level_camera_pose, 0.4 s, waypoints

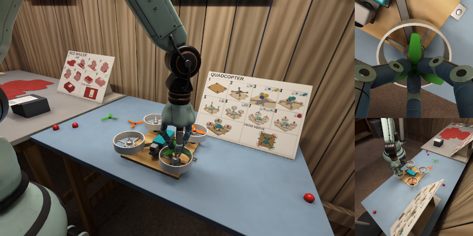R 16 303 409, 1 100 -1, 92 -1 -39, 10, tips 0 -13 146, 12 7 146, -11 7 146. Base. Camera 406, 3 45 90, 100 -7 0
R504576352501600499592499461010t500500500i500500500m500500500 B500500500

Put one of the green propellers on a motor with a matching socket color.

R504578352501600499592499461000t500508496i490493494m512495494
